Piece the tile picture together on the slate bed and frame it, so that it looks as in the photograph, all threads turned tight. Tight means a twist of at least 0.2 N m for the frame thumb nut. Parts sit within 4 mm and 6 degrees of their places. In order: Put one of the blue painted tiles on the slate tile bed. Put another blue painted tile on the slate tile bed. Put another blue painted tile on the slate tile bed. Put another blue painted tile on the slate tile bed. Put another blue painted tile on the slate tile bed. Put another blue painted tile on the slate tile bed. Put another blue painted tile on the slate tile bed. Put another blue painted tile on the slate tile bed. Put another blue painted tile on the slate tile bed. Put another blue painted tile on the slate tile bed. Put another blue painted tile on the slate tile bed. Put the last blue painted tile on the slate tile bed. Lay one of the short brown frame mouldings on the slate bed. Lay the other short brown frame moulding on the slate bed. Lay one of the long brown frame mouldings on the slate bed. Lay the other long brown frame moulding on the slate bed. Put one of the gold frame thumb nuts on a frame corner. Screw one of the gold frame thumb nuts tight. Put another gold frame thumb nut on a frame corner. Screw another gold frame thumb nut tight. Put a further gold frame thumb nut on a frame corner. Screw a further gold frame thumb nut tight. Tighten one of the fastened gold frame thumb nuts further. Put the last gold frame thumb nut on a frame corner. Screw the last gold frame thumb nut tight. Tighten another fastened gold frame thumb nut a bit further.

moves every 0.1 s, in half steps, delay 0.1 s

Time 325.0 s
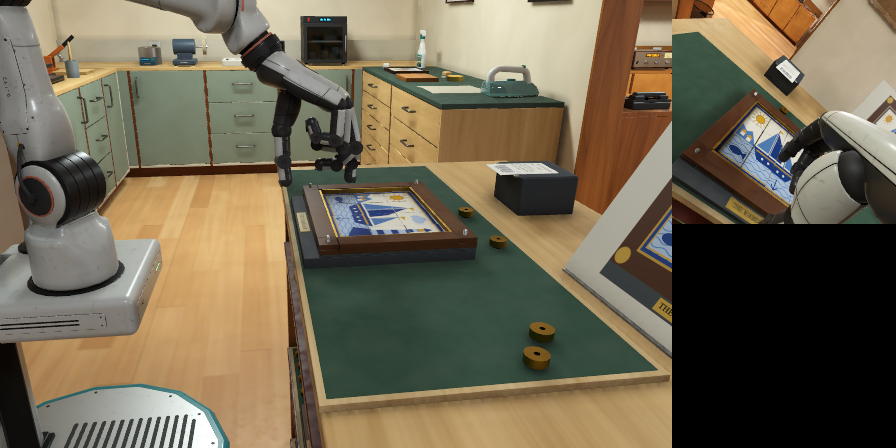C521 R496562467501600492599500515069t521508680i529631681m507566642r486557594l470556584e365487492

Rt500483496i493512496m501498479
Rm501499492
Ri499500500m500500496
R501498499t500507501i500497501m500501497
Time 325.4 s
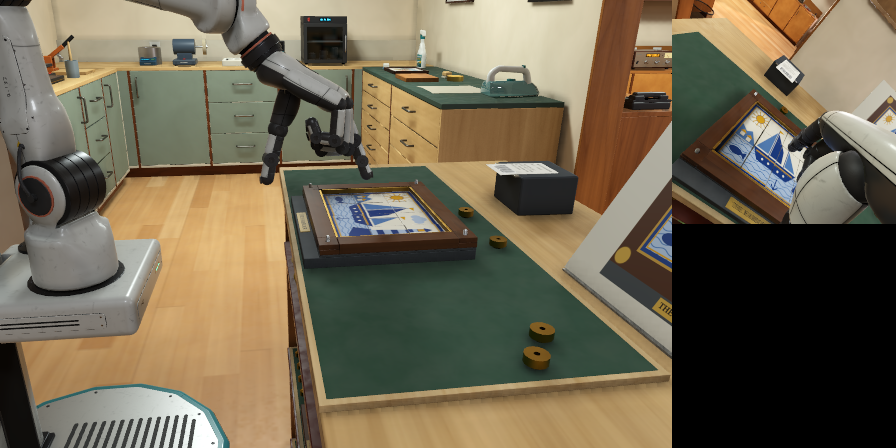C521 R496562467501600492599500515099t521485675i522649676m509561607r486557594l470556584e365487492

R507498490500504500500t500513502i500492502
R513496479500508500500t500516501i500487502
R518494466500510500500t500512500i500485501
R524492458500512500500t500510500i500489500
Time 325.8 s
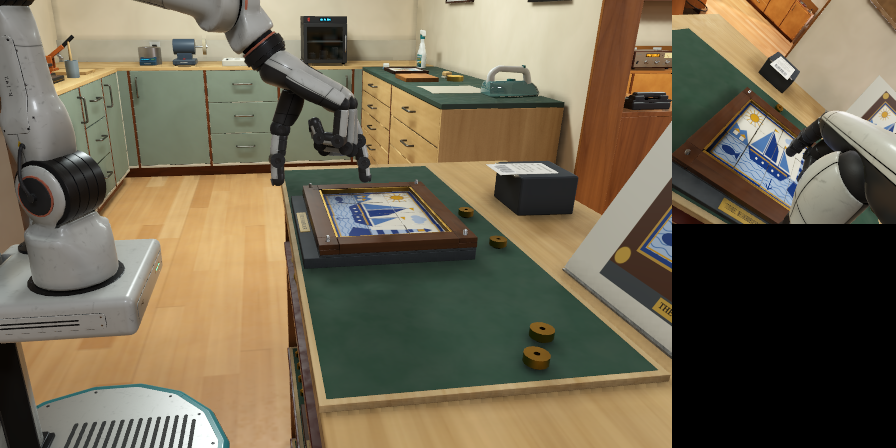C521 R498561464501600492599500511078t522500677i522637679m509562605r486557594l470556584e366486492

R531492448501516499500t500511500i500490500
R535490441501518499500t500514500i500489500
R535492439500520500500t500511500i500489500
R537492437500520500500t500508498i499490500
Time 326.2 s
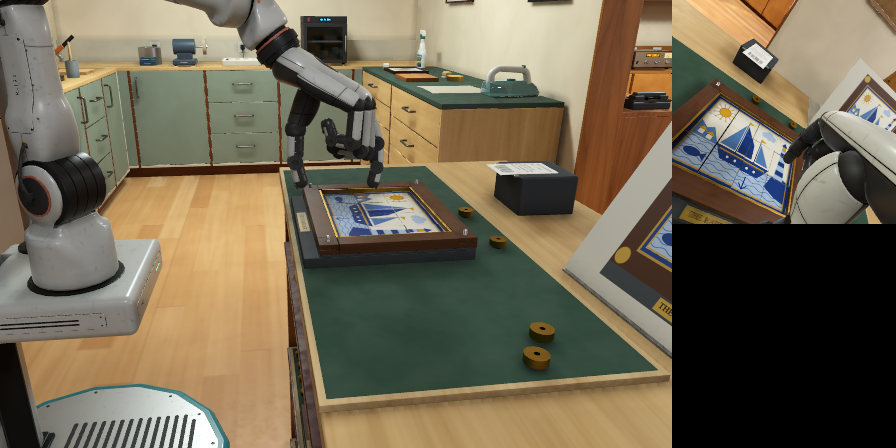C521 R504559453500600494600500499055t522515677i522622678m509562605r486557594l470556584e374485490

R538494439501520499500t500508493i500489492
R537496437500520497500t500509485i500489486
R535496439499520499500t500507485i502489480
R537496437499520499500t500503492i502490486
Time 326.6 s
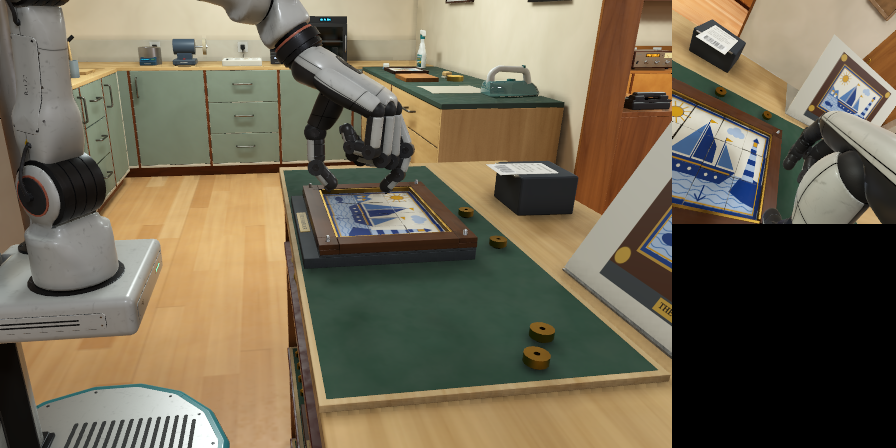C521 R512559439499600495599501484035t522527666i522606667m509562605r486557594l470556584e385485486

R537498437499520499500t502506492i501497493
R537498437499520499500t502508494i501497499
R535498439500520497500t501504495i500498500
R537498440500518497500i500497500
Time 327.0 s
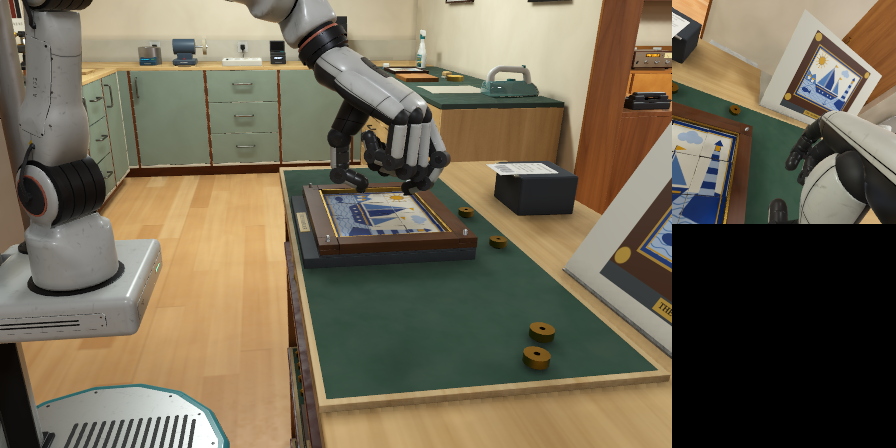C521 R520558425498600496595501469024t524535655i524599657m509562605r486557594l470556584e395487480

R537498440499518499500t500500499
R535500439499520499500t500502500
R537500437500520497500
R535498439500520497500
